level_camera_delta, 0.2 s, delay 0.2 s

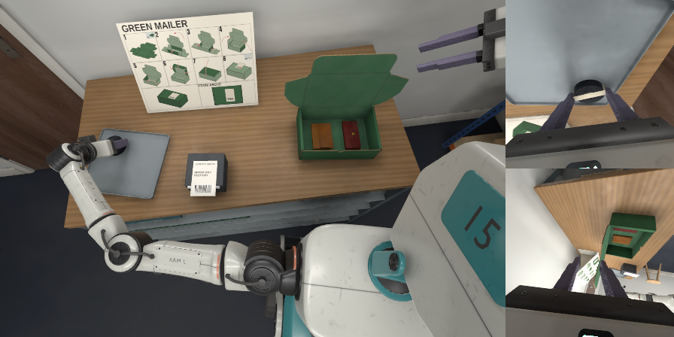R 424 552 520, -73 62 27, -21 16 -96, 49. L -536 794 409, -10 82 56, -99 0 -17, 77. Base. Camera 819, -5 93 36, 100 5 0

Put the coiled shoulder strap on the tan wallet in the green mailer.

R500500500 L500482500500500500483 B500500500
